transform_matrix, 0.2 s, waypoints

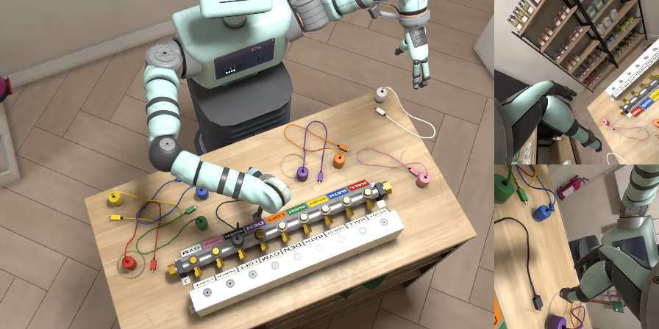R 443 -87 133, -12 32 -94, -94 -34 0, 28, tips 13 12 104, 13 68 105, 5 37 63. L 442 289 490, 0 0 -100, -100 0 0, 81, tips 13 10 103, 18 -89 104, 3 -90 105. Base. Camera 970 -275 1572, -38 11 -92, 37 93 -4
right matrix: 0.318 -0.941 -0.115 0.443 -0.885 -0.338 0.319 -0.087 -0.339 0.001 -0.941 0.133; gripper: 0.028; thumb: 0.013 0.012 0.104; index: 0.013 0.068 0.105; middle: 0.005 0.037 0.063
left matrix: -0.001 -1.000 -0.003 0.442 -1.000 0.001 -0.003 0.289 0.003 0.003 -1.000 0.490; gripper: 0.081; thumb: 0.013 0.010 0.103; index: 0.018 -0.089 0.104; middle: 0.003 -0.090 0.105
base: 0.000 0.000 0.000

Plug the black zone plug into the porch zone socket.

right matrix: 0.116 -0.992 -0.050 0.446 -0.912 -0.126 0.390 -0.060 -0.393 0.000 -0.920 0.095; gripper: 0.029; thumb: 0.013 0.011 0.104
